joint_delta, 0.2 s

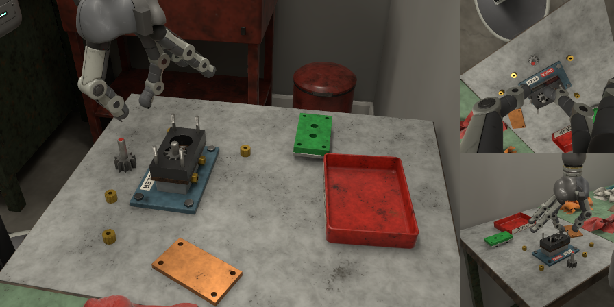R joints 15 14 18 133 -18 39 -62, 439 17 140, 0 0 -100, 46 89 0, 22, tips 0 -24 176, 30 123 159, 0 21 178, -30 125 157. Torso joints 770. Base. Camera 780 -533 512, -26 75 -60, 95 31 -3

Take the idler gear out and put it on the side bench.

R454521443446511535726501t500500500i500502498m500500500r500500500 B500500500
